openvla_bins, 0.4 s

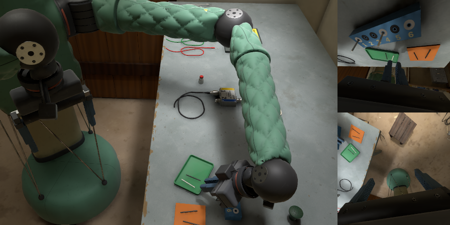R -213 39 574, 0 71 70, -81 41 -41, 110. L 101 189 742, -53 26 81, -59 57 -57, 11. Camera 713, 0 -71 -70

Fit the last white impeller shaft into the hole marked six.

128 128 128 128 128 128 255 110 124 148 128 128 128 26
